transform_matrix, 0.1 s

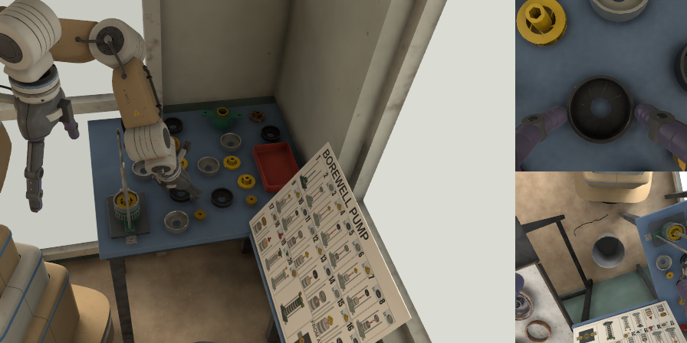R 340 -67 443, 0 0 -100, 0 100 0, 126, tips 0 -74 146, 0 74 147. L 456 258 20, 10 36 -93, 96 -27 0, 57, tips 0 37 146, 0 -36 146. Base. Camera 649 -576 1080, -1 67 -75, 98 14 11
right matrix: -1.000 0.000 -0.002 0.340 0.000 1.000 -0.002 -0.067 0.002 -0.002 -1.000 0.443; gripper: 0.126; thumb: 0.000 -0.074 0.146; index: 0.000 0.074 0.147
left matrix: 0.247 0.964 0.098 0.456 0.893 -0.265 0.363 0.258 0.376 -0.002 -0.927 0.020; gripper: 0.057; thumb: 0.000 0.037 0.146; index: 0.000 -0.036 0.146
base: 0.000 0.000 0.000

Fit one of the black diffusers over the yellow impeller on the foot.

right matrix: -1.000 0.000 -0.001 0.339 0.000 1.000 -0.001 -0.067 0.001 -0.001 -1.000 0.443
left matrix: 0.247 0.964 0.099 0.455 0.894 -0.266 0.361 0.258 0.375 0.000 -0.927 0.016; gripper: 0.049; thumb: 0.000 0.032 0.146; index: 0.000 -0.031 0.146
